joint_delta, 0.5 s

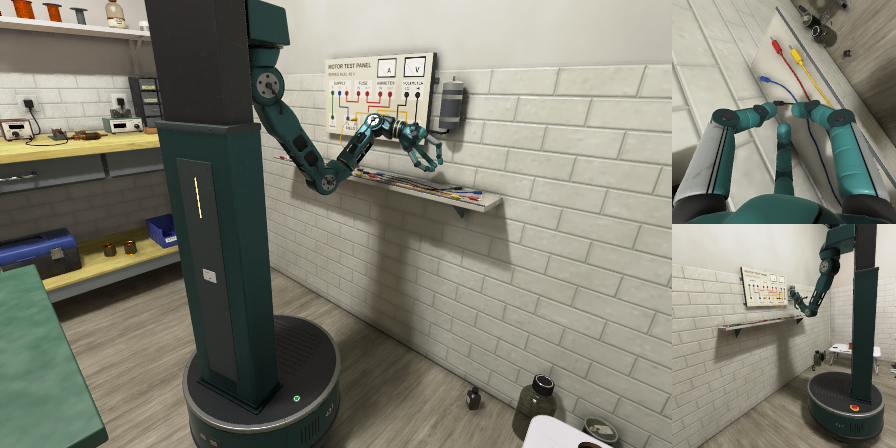R joints 30 28 108 -60 -72 -132, 455 -407 894, 16 -68 -71, 9 73 -68, 21, tips 0 -19 152, 17 10 152, -16 9 152. Torso joints 501. Base. Camera -708 -665 1133, 82 44 -37, 48 -88 1

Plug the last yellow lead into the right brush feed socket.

R528553224290488670501t500500501i500501501m499500501 B500500500
